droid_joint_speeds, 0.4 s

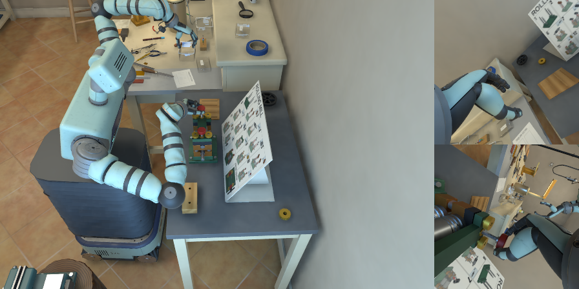R joints 87 40 -46 128 68 -72 -9, 480 80 201, 82 32 -48, -37 93 -1, 17, tips 13 18 105, 12 57 105, 5 38 53. L joints 74 143 -33 124 141 -76 54, 397 393 293, 0 1 -100, -98 -18 0, 48, tips 13 -9 104, 17 -69 106, 4 -70 105. Torso joints 115. Base. Camera 585 -910 1113, -3 66 -75, 100 4 0

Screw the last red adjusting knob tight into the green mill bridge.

[-0.02, 0.00, -0.01, 0.00, -0.02, 0.01, -0.01, 0.98, 0.000, -0.005, 0.001, -0.001, 0.005, 0.002, 0.000, 0.000, 0.000, 0.00, 0.00, 0.00, 0.00, 0.00, 0.00, 0.00, 0.40, 0.000, 0.000, 0.000, 0.000, 0.000, 0.000, 0.000, 0.000, 0.000, 0.000, 0.000, 0.000, 0.000]
